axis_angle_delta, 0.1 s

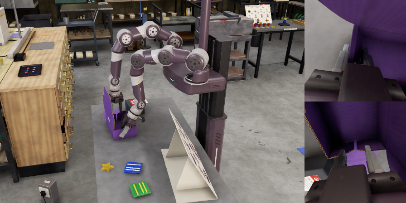R 436 -200 79, 0 0 -100, 100 5 0, 46. L 447 8 33, 57 3 -82, 5 -100 -1, 31. Base. Camera 693 1549 1026, -25 -86 -45, -96 28 -1

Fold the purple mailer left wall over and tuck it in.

right position: -0.1 0.0 -0.8; rotation: 0.86 0.50 0.11 0.2; gripper: 4.7
left position: 0.1 0.6 -0.4; rotation: 1.00 0.08 0.00 3.4; gripper: 2.1
base: 0.0 0.0 0.0
